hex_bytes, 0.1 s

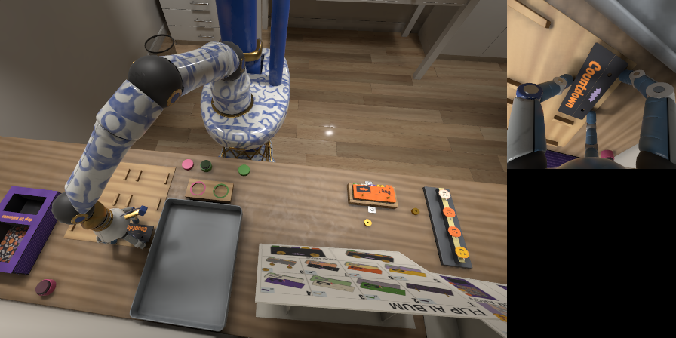R -401 725 168, 0 100 0, -11 0 -99, 81, tips 0 -40 147, 46 27 146, -46 26 147. Base. Camera 746, -2 88 48, 100 2 0

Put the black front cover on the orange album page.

80080080080080080074D800815800800800800800800800800800800
